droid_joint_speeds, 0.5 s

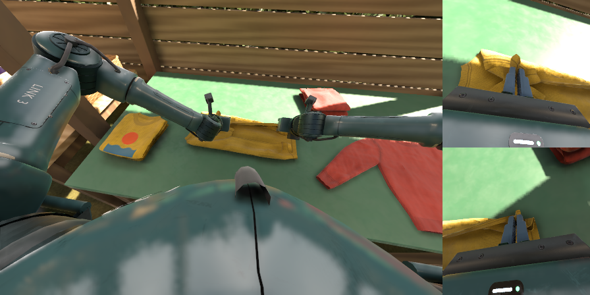R joints 89 43 -116 107 -147 56 -88, 555 -188 31, 67 0 -74, -1 -100 0, 5. L joints 94 22 -127 106 -159 66 -63, 554 91 37, 81 -1 -59, -1 -100 -1, 7. Torso joints 354. Base. Head 9 54. Camera 101 11 472, 58 9 -81, 15 -99 0

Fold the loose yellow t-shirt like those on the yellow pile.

[-0.12, 0.04, -0.01, 0.10, -0.37, 0.08, 0.21, 0.94, 0.15, -0.25, -0.40, 0.10, -0.14, 0.11, 0.53, 0.93, 0.007, 0.000, 0.000, 0.000, 0.00, 0.00]
